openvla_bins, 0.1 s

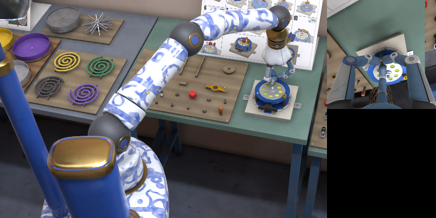R 374 -102 1819, 11 69 71, 34 65 -68, 8, tips 0 -12 132, 12 3 133, -9 8 132. Base. Camera 1317, -10 -69 -71

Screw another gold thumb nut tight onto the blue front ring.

128 128 128 128 128 128 14 128 126 128 129 129 128 126 128 128 128 128 128
